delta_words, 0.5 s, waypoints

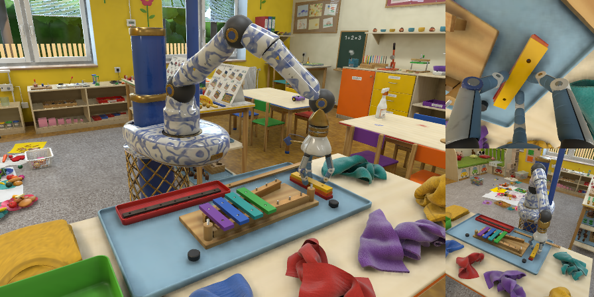R 293 429 905, -1 100 -1, 83 1 56, 37, tips 0 -30 147, 19 12 147, -23 14 147. Base. Camera 466, 0 34 94, 100 -1 0

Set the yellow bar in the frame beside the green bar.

R up 3 cw 1 close 21t500507498i495496498m505496498 B500499500
